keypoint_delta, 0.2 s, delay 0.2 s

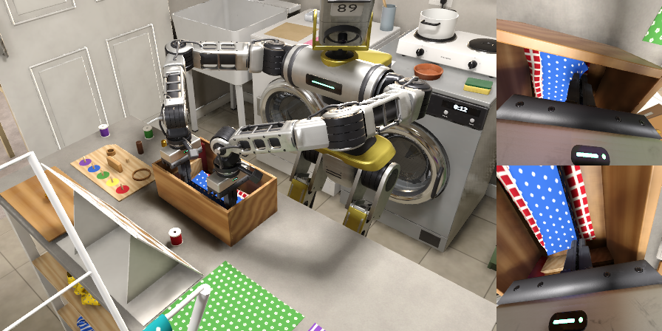R -222 789 1018, 0 100 1, -70 1 -72, 2. L -83 789 885, 0 100 0, -70 0 -72, 2. Base. Camera 852, -3 59 80, 100 5 0

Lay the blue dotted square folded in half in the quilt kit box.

R490512491504501503497501497 L491512491496500496503500502 B500500500
